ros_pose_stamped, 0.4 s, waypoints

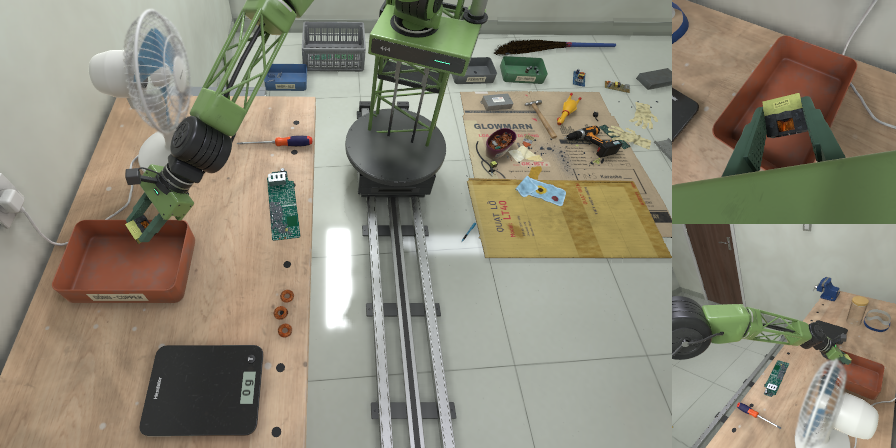R 1200 -316 129, 62 -46 -64, -49 -86 13, 43. Base. Camera 1516 245 898, -52 -19 -83, -36 93 1
pose: {position: {x: 1.1997, y: -0.3160, z: 0.1287}, orientation: {x: 0.882, y: -0.206, z: 0.390, w: 0.167}}
gripper: {position: 0.0433}
base: {forward: 0.0000, left: 0.0000, turn_left: 0.000}

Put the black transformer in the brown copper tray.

pose: {position: {x: 1.2481, y: -0.3724, z: 0.1150}, orientation: {x: 0.831, y: -0.376, z: 0.364, w: 0.187}}
gripper: {position: 0.0336}
base: {forward: -0.0001, left: 0.0000, turn_left: 0.000}
